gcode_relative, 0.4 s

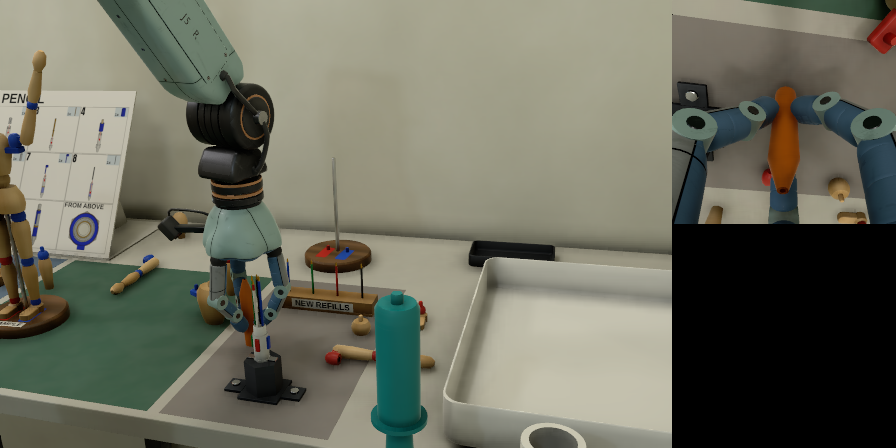R 409 -2 810, 0 1 -100, 99 -11 0, 10, tips 0 -12 146, 12 7 146, -11 6 145. Base. Camera -174 -542 1202, 78 54 -33, 56 -83 -4

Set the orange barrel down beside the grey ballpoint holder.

G91 G1 X0.4 Y-0.1 Z-4.9 A-0.4 B0.8 C-0.1 S8.2
